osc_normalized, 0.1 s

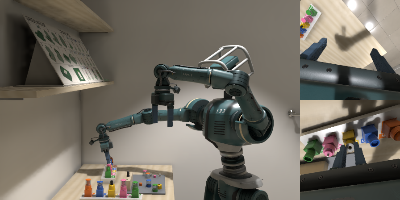R 431 -615 953, -19 8 -98, -45 -89 2, 20. L 488 130 1289, 0 0 -100, 0 100 0, 110. Base. Camera 1217 1366 1485, -48 -88 -7, -88 48 0

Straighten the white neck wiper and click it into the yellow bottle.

[0.004, -0.007, 0.013, -0.018, -0.026, 0.001, 1.00, 0.000, 0.000, 0.000, 0.000, 0.000, 0.000, -1.00, 0.000, 0.000, 0.000]
